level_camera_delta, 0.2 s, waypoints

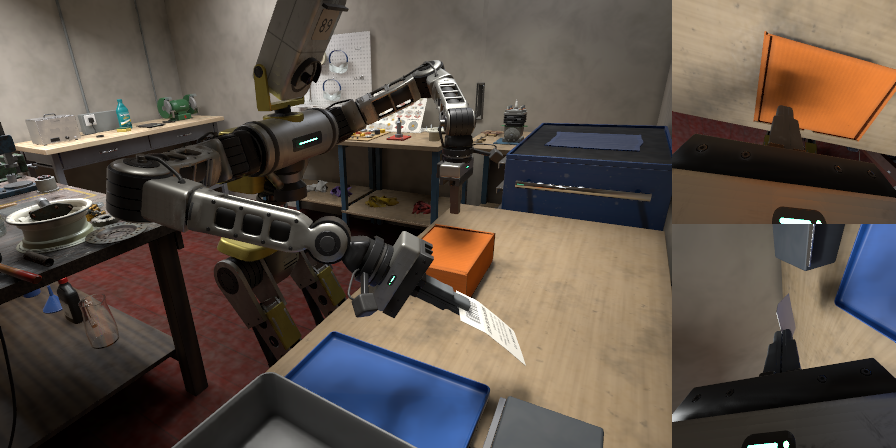R 155 338 504, 87 48 -15, -47 88 10, 0. L 271 361 955, 0 100 0, -54 0 -84, 0. Base. Camera 508, -2 37 93, 100 6 0

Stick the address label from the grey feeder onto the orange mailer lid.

R503501557501481499500 L500500500 B500500500
